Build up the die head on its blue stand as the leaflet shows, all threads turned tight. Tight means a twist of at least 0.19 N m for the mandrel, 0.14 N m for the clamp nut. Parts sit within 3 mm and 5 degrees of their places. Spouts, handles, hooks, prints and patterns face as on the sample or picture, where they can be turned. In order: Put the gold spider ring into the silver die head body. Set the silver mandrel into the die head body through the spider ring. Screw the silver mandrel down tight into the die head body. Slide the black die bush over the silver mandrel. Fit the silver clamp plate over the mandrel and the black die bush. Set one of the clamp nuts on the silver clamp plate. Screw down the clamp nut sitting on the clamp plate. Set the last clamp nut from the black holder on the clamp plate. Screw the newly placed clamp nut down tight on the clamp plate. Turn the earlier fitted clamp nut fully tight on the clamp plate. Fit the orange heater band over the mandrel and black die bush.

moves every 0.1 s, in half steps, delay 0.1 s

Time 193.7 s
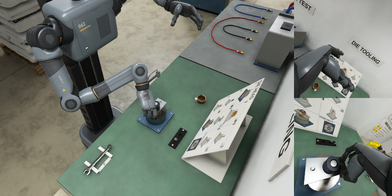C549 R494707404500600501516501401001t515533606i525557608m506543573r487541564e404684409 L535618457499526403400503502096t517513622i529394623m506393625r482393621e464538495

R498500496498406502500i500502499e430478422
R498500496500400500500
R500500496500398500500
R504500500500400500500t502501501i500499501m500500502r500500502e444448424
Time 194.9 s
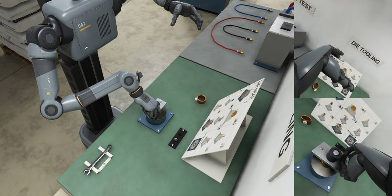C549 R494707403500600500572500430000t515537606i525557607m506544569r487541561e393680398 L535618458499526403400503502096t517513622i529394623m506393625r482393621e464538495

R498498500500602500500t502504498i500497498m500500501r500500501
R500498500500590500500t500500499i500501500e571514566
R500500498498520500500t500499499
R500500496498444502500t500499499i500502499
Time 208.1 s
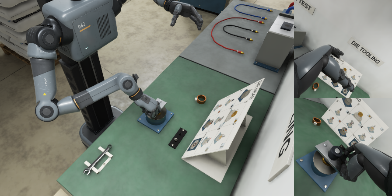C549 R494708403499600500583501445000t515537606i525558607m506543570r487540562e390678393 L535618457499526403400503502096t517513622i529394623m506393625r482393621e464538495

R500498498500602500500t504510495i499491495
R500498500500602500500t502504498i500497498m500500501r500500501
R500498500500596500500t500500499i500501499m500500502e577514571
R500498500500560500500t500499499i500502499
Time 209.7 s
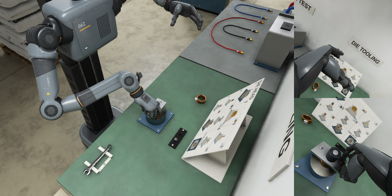C549 R495707403499600499593501464002t516533607i525560608m506543573r487540565e385671385 L535618457499526403400503502096t517513622i529394623m506393625r482393621e464538495

R500498500502482498500t503517492i499487492m500500497r500500497
R500498500502556498500t503518491i499486491r500500497
R500496502502594498500t503516492m500500497r500500497
R500496502500602498500i499486492m500500497r500500497e548552574
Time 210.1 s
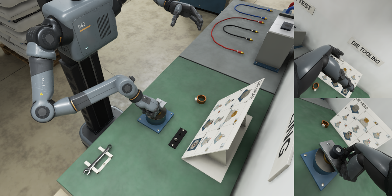C549 R494708402500600500595500470000t516537606i525558607m506543571r487540563e385672386 L535618457499526404400503502096t517513622i529394623m506393625r482393621e464538495

R500496500500604500500t505513494i499488493m500500497
R500496500500604500500t504509496i499491495
R500496500500604498500t502503498i500497498m500500501r500500501e580528579
R500496500500590498500t500500499i500501500m500500502
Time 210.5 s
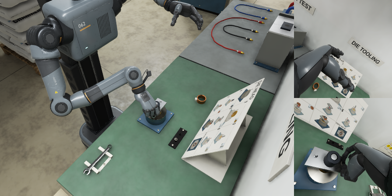C549 R494707403500600501550501413000t514537606i525557608m506543568r487540560e397682402 L535618457499526403400503502096t517513622i529394623m506393625r482393621e464538495

R500498500500520500500t500499499i500502499
R502498496498444502500i500502499
R501498494498408502500t501499500i500502500e432476422
R499500494500398500500i500501500
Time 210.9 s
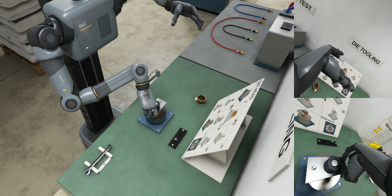C549 R495707403500600500535500406001t513534606i525559607m506543570r487540562e401683406 L535618458499526403400503502096t517513622i529394623m506393625r482393621e464538495

R500502496500398500500t501500500
R504502500500398500500t504500501i500499501m500500505r500500505
R504500502500398500500t504502500i500499500e460438421
R502500500500412500500t504511496i500492496m500500502r500500502
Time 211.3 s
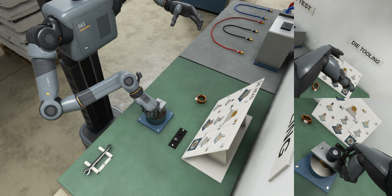C549 R495707402500600500589500455002t515533606i525560608m506543571r487540563e387675389 L535618457499526403400503502096t517513622i529394623m506393625r482393621e465538495

R500498500502482500500t504519491i499485491m500500497r500500497
R500498500502556498500t504520489i499483489r500500497
R500498502502594498500m500500497r500500497
R498498502502604498500t504518490i499484490m500500497r500500497e548554576
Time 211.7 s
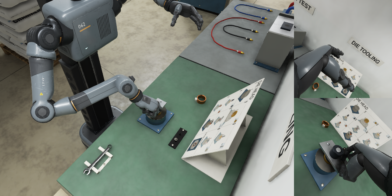C549 R494707402500600500593500462000t516536607i525559608m506543571r487540563e387675389 L535618457499526404400503502096t517513622i529394623m506393625r482393621e464538495

R500498502502604500500t504516492i499485492m500500497
R500498502500604500500t503512494i499489494
R500498502500604500500t502504498i500496498m500500501r500500501
R500498502500590500500t501500500i500501500m500500502e573514568
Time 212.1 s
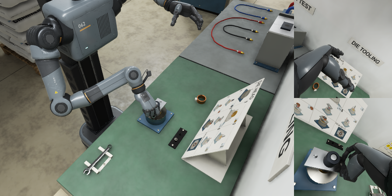C549 R494707403500600500550500413000t515536607i525558608m506543568r487540560e397682402 L535618457499526403400503502096t517513622i529394623m506393625r482393621e464538495

R502498500500518500500t501499500i500502500
R502500496500444502500t501498499i500503499r500500501
R499502494500408502500e432478424
R498502496500400500500i500501500
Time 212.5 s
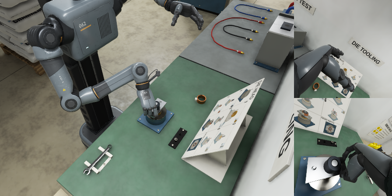C549 R495707403500600500543500410003t516533607i525561608m506543570r487540562e397681401 L535618458499526403400503502096t517513622i529394623m506393625r482393621e464538495

R500500498500398500500
R504500498500398500500t501500501i500499501m500500505r500500505
R504500500500396500500t501502500r500500504e458436419
R502500500500410500500t502509497i499493497m500501502r500500501
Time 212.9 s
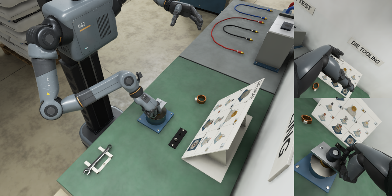C549 R495707403500600500589500455003t516532607i525561608m506543571r487540564e387675389 L535618457499526403400503502096t517513622i529394623m506393625r482393621e464538495

R500498498502482500500t503517492i499486492m500500497r500500497
R500498498502558498500t504521488i499483488
R500500502502594498500t504520490i499483489m500500497r500500497
R500500502500602498500m500500497r500500497
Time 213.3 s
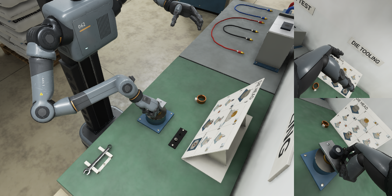C549 R494707402500600500595500470000t517535606i525559608m506543571r487540563e385671385 L535618457499526404400503502096t517513622i529394623m506393625r482393621e464539495

R500500502500602500500t504519490m500500497e562544575
R500500500502604500500t503514493i499488493
R502500500502604500500t501505498i500496498m500500501r500500501
R502500502500590500500t500499500i500501500m500500502e573514570
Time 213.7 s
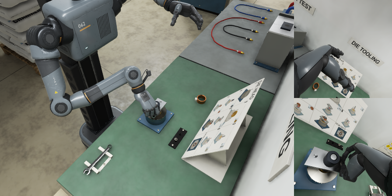C549 R494707403500600500550500413000t516535607i525559608m506543568r487540561e397682402 L535618457499526403400503502096t517513622i529394623m506393625r482393621e464538495

R502500500498520500500t501499500i500502500
R502502496498446500500t501498500i500503500
R499502494500408502500t501498500e430480422
R499502494500398502500i500501500
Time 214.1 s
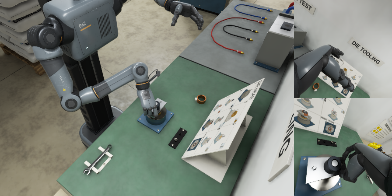C549 R495707403500600500543500410003t516533607i525561608m506543570r487540562e397681401 L535619458499526403400503502096t517513622i529394623m506393625r482393621e464538495

R500500496500398500500
R504500498500398500500t501501500i500498500m500500505r500500505
R504502502500396500500t501503499e456436421
R504500500500412500500t502510496i500492496m500500501r500500502
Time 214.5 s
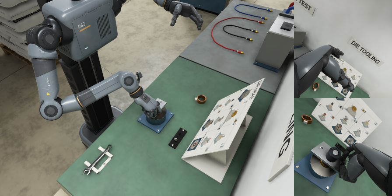C549 R494707403499600499589500455003t517532607i525561609m506543571r487540563e387675389 L535618457499526403400503502096t517513622i529394623m506393625r482393621e464538495

R500498498502482498500t503517492i499486492m500500497r500500497
R500498498502556498500t504521489i499483489r500500497
R498498502502594500500i499484489m500500497r500500497
R500500502502602500500t503520489i499483489m500500497r500500497
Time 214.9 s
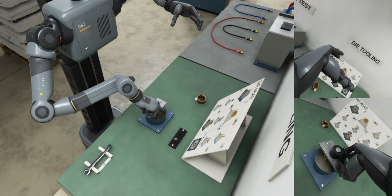C549 R494707402500600500592500462000t517535607i525559608m506543571r487540563e387675389 L534618457499526404400503502096t517513622i529394623m506393625r482393621e464538495

R500500502500604498500t503517490i499485490m500500497e562546575
R500500500500602498500t502512494i499489494
R500500500500604500500t502504498i500496498m500500501r500500501
R500500500500590500500t501500500i500501500m500500502e573514570
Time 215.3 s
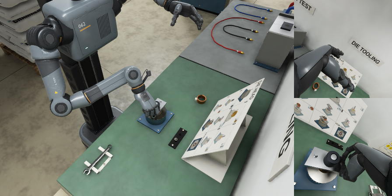C549 R494707403500600500550500413000t516535607i525559608m506543568r487540560e397682401 L535618457499526403400503502096t517513622i529394623m506393625r482393621e464539495

R502500500500520502500t501499500i500502500
R502500496500446502500t501498500i500503500r500500501
R501502494500408500500e430478424
R499502494500398500500t500499500
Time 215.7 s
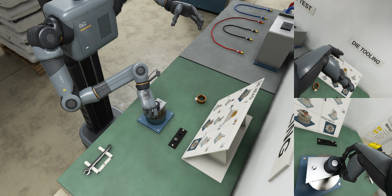C549 R495707403500600500543500410003t517532608i525561608m506543570r487540562e397681401 L535618458499526403400503502096t517513622i529394623m506393625r482393621e464538495

R500500496498398500500
R504500498498398500500t500501500i500498501m500500505r500500505
R504500502500398502500t501503499i500498499r500500504e460436421
R502500500502412500500t502510496i500492496m500501501r500501501
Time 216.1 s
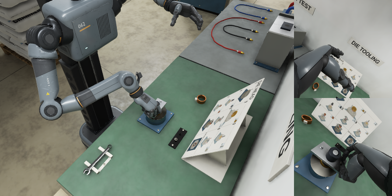C549 R495707403499600499593500464003t517532608i525561609m506543573r487540565e385671385 L535618457499526403400503502096t517513622i529394623m506393625r482393621e464538495

R500498498502482498500t503518491i499486491m500500497r500500497
R500498498502556498500t503521488i498483489r500500497
R500500502502594500500m500500497r500500497
R500500502500602500500t504520489m500500497r500500497e548554574
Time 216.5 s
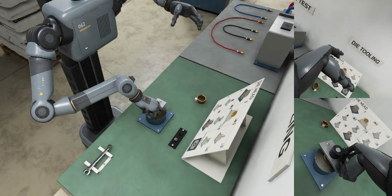C549 R494707402500600500595500470000t517535607i525559608m506543571r487540563e385671385 L535618457499526404400503502096t517513622i529394623m506393625r482393621e464538495

R500500502500604498500t504518490i499484490m500500497r500500497
R500500500500604498500t503513493i499488493
R500500500502604500500t501505498i500496498m500500501r500500501e580528579
R502500502500596500500t500499500i500501500m500500502r500500502
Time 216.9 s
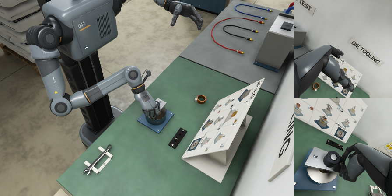C549 R494707403500600500541500409000t516535607i525559608m506543568r487540560e401683406 L535618457499526403400503502096t517513622i529394623m506393625r482393621e464538495

R502500502500560500500i500502500
R500500500500524500500t501498500i500503500
hold
Ri500501500
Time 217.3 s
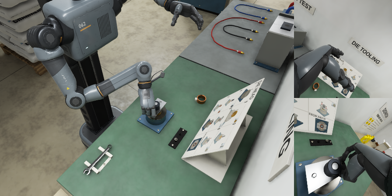C549 R494707404500600500506500400002t516533607i525561608m506543570r487540562e407684412 L535618457499526403400503502096t517513622i529394623m506393625r482393621e464538495

R500500500500494502500
R502500498500458502500
R502500496500420500500e439488433
R500500496500404500500
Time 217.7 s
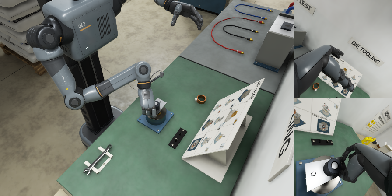C549 R494707403500600500519500402003t517532607i525561608m506543570r487540562e405684409 L535618457499526403400503502096t517513622i529394623m506393625r482393621e464538495

R498500496500398500500
R500502498500398500500t500500499e432456420
R502502498500396500500t501500500i500498501m500500505r500500505
R504500500500398500500t501503500i500498500
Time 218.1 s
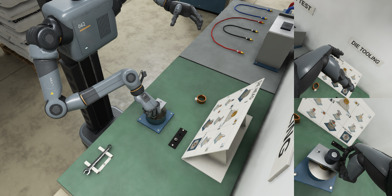C549 R494707403499600500585500447004t517532607i525561608m506543570r487540562e387674388 L534618457499526403400503502096t517513622i529394623m506393625r482393621e464538495

R504498500500412498500t501510496i499492496m500500502r500500501
R500498500502480498500t503518492i499486491m500500497r500500497
R500498500502556498500t503520490i499484490
R498498502502594498500m500500497r500500497e531558566
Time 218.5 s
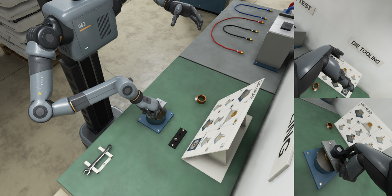C549 R495707402500600500598500478000t517535607i525559608m506543572r487540564e385672386 L535618457499526404400503502096t517513622i529394623m506393625r482393621e464538495

R500498502500602498500m500500497r500500497
R500500502500602500500t504516491i499486491m500500497
R500500502502604500500t502512494i499490494e572536578
R502500502502604500500t501504498i500496498m500500501r500500501
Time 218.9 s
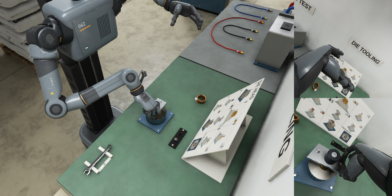C549 R494707403500600500565500424000t516535607i525559609m506543569r487540561e393680397 L535618457499526403400503502096t517513622i529394623m506393625r482393621e464538495

R502500502500588500500t500499500i500501500m500500502
R502500500498518500500t501499500i500502500
R502500496498444500500t501498500i500503500e457490451
R499502494500408502500t501498500
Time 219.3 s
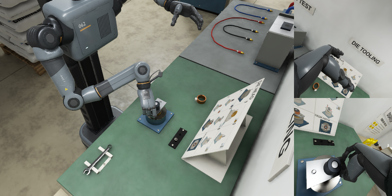C549 R494707404500600500521500402001t516534608i525559609m506543570r487540561e404683409 L535618458499526403400503502096t517513622i529394623m506393625r482393621e464538495

R499500494500398502500
R500500496500398500500t501499500i500501500e432456420
R504500500500398500500t501501500i500498501m500500505r500500505
R504500502500396500500t501504499i500498499
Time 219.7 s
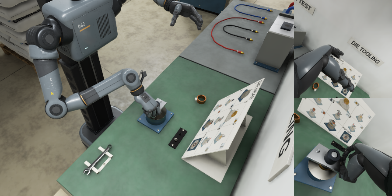C549 R494707402499600499585500447004t517531608i525562609m506543570r487540562e387674388 L534618457499526403400503502096t517513622i529394623m506393625r482393621e464538495

R502500500500412498500t501511496i499491496m500501501r500500502
R500498498502482498500t503518491i499486491m500500497r500500497
R500498498502558498500t504520489i499483489r500500497
R500498502502594498500t504519489m500500497r500500497e531556566
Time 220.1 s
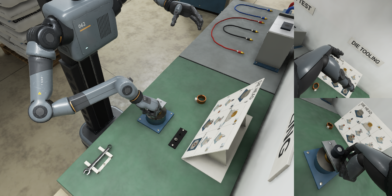C549 R495707402500600499599500485000t517535607i525559608m506544572r487540564e384669382 L535618457499526403400503502096t517513622i529394623m506393625r482393621e464538495

R500498502502602498500t504519490m500500497r500500497
R500498500502604500500t503517491i499485490m500500497
R500500500500604500500t502512494i499489494e574538578
R502500502500602500500t501504498i500496498m500500501r500500501
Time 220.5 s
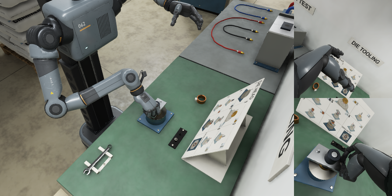C549 R494707403500600501557501418000t516535607i525559608m506543568r487540560e397682401 L535618457499526403400503502096t517513622i529394623m506393625r482393621e464538495

R502500502500590500500t501500500i500501500m500500502
R502500498500518500500t501499500i500502500
R502500496498444500500t501498500i500503500r500500501e457488449
R499500494498408502500t501498500
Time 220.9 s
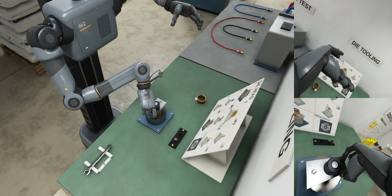C549 R495707404500600500527500404002t516533608i525560609m506543570r487540561e401683405 L535618458499526403400503502096t517513622i529394623m506393625r482393621e464538495

R499500494500400502500
R500502496500396500500e432458420
R504502500500398500500t501501500i500498501m500500505r500500505
R504500502500398500500t501504499i500498499
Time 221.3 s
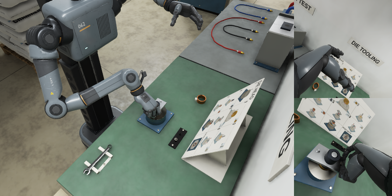C549 R494707402500600499584500446004t517532608i525562609m506543570r487540562e387674389 L534618457499526403400503502096t517513622i529394623m506393625r482393621e464539495

R504498500500410500500t501510496i499492496m500500502r500501501
R500498498502480498500t503517491i499486491m500500497r500500497
R500498498502556498500t504521488i499483489r500500497
R498500502502594500500t504520489m500500497r500500497e531556566
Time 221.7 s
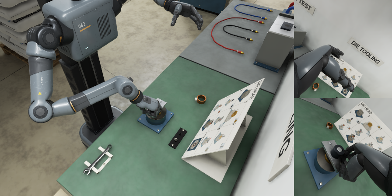C549 R495707402500600500598500478000t517535607i525559608m506543572r487540564e385672386 L535618457499526404400503502096t517513622i529394623m506393625r482393621e464539495

R500500502502602500500i499484490m500500497r500500497
R500500502502604498500t503518490i499485490m500500497
R500500500500602498500t502513494i499489494
R502500500500602500500t501504498i500496498m500500501r500500501e580524577
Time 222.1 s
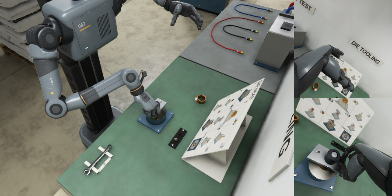C549 R494707403500600501557500418000t516535607i525559608m506543568r487540561e397682402 L535618457499526403400503502096t517513622i529394623m506393625r482393621e464538495

R502500502500588500500t501499500i500501500m500500502
R502500500500520502500t501499500i500502500
R502502496500444502500t501498500i500503500
R499502494498406502500e428478420
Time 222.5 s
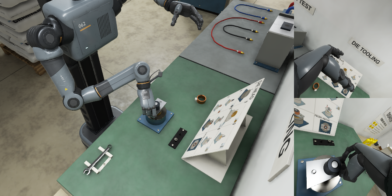C549 R495707404500600500527500404001t516534607i525560608m506543570r487540562e401683406 L535619458499526403400503502096t517513622i529394623m506393625r482393621e464538495

R499500494498400500500t501499500i500501500
R500500496500396500500
R504500498500396500500i500498501m500500505r500500505
R506502503500396500500t501503499i500499500e458436421
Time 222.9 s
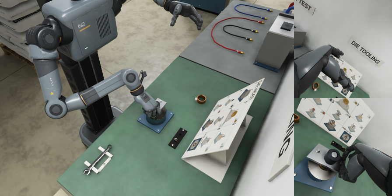C549 R494707402500600499579500439004t517532608i525561608m506543570r487540562e390677393 L534618457499526403400503502096t517513622i529394623m506393625r482393621e464538495

R504500500500412500500t501510496i499492496m500501501r500500502
R500498498502482500500t503518492i499486491m500500497r500500497
R500496498502556498500t503522488i498482488r500500497
R498498502502594498500i499483489m500500497r500500497
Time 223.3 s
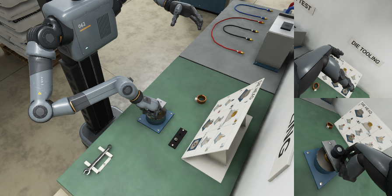C549 R495707402499600500598500478000t517535607i525559608m506544572r487540564e385671385 L535618457499526404400503502096t517513622i529394623m506393625r482393621e464538495

R500500502502602498500t504520489m500500497r500500497e546556575
R500500500500604498500t504518490i499484490m500500497
R500500500500604500500t503513493i499489493
R502500500502604500500t501505498i500496498m500500501r500500501e582526579
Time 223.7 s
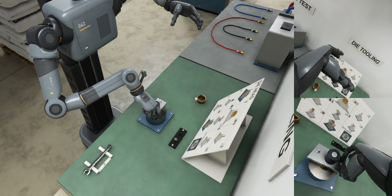C549 R494707403500600500558500418000t517535607i525559608m506543568r487540561e397682402 L535618457499526403400503502096t517513622i529394623m506393625r482393621e464538495

R502500500500590500500t500499500i500501500m500500502
R502500498498518500500i500502500
R502500496500444502500t501498500i500503500r500500501
R499502494500406502500e430478422
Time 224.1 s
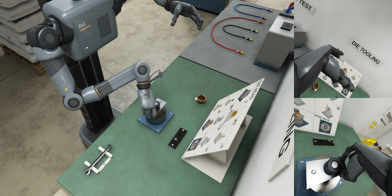C549 R494707404500600500527500404001t516534608i525560608m506543570r487540562e401683405 L535619458499526403400503502096t517513622i529394623m506393625r482393621e464538495

R498502496500398500500t500499500
R500502498500396500500
R504500498500398500500t501501500i500498501m500500505r500500504e444446422
R506500501500398500500t501503499i500498500
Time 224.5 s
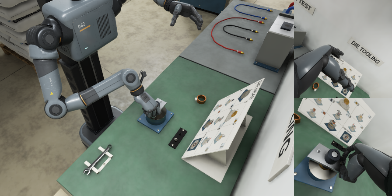C549 R494707403500600500579500439004t516532608i525561608m506543570r487540562e390677393 L534618457499526403400503502096t517513622i529394623m506393625r482393621e464538495

R504500500500412500500t502510496i499492496m500500502r500500501
R500498498500482498500t503518492i499486491m500500497r500500497
R500498498502556498500t503519490i499485490
R498498502502594498500m500500497r500500497e531556566
